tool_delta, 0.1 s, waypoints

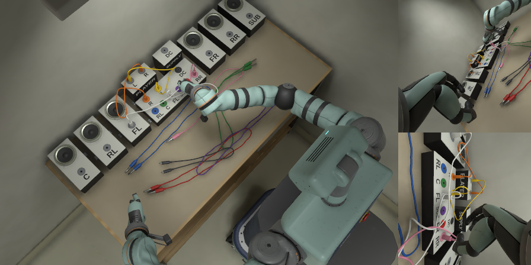R -29 1291 654, 21 75 62, -93 -5 37, 13, tips 14 22 91, 14 58 92, 5 37 62. L -187 1190 179, -8 97 25, 29 26 -92, 12, tips 14 -22 90, 14 -57 91, 5 -37 62. Base. Camera 1421, 0 94 34, 100 0 0

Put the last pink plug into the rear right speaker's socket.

R516495483508523508501t500499500i500501500m500500500 L500500500500499499501t500500500i500500500m500500500 B501501500
